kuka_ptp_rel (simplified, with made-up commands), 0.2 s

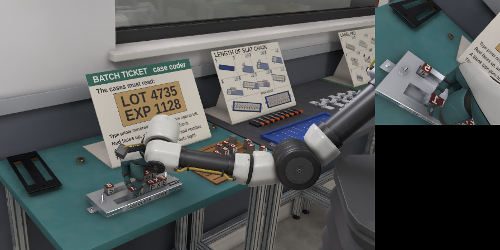R joints 36 -11 59 -36 -69 50, 621 -197 43, 0 0 -100, 77 -64 0, 6, tips 15 32 124, 16 61 125, 7 45 63, -10 43 56, -22 42 50. Torso joints 447. Base. Camera 335 744 637, 14 -91 -38, -98 -17 5

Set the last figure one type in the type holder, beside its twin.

PTP_REL {A1 0.03, A2 0.01, A3 -0.06, A4 0.01, A5 0.02, A6 0.02}
GRIP(9.4)
SET_thumb({thumb_x -0.8, thumb_y -7.6, thumb_z 1.2})
SET_index({index_x -1.3, index_y 7.6, index_z 1.6})
